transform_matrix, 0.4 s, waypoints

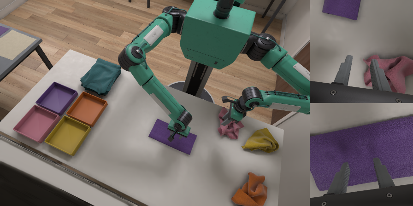R 566 14 45, 0 -1 -100, -3 -100 1, 44. L 442 220 183, 18 -18 -97, -98 -3 -18, 33. Base. Camera 972 13 1049, -47 -17 -86, -40 92 4
right matrix: 1.000 -0.029 0.005 0.566 -0.029 -0.999 -0.012 0.014 0.005 0.012 -1.000 0.045; gripper: 0.044
left matrix: -0.007 -0.983 0.183 0.442 -0.984 -0.026 -0.177 0.220 0.179 -0.181 -0.967 0.183; gripper: 0.033
base: 0.000 0.000 0.000

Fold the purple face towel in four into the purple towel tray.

right matrix: 1.000 -0.031 0.008 0.565 -0.031 -0.999 -0.011 0.014 0.008 0.011 -1.000 0.022
left matrix: -0.007 -0.983 0.182 0.442 -0.984 -0.026 -0.177 0.220 0.179 -0.181 -0.967 0.183
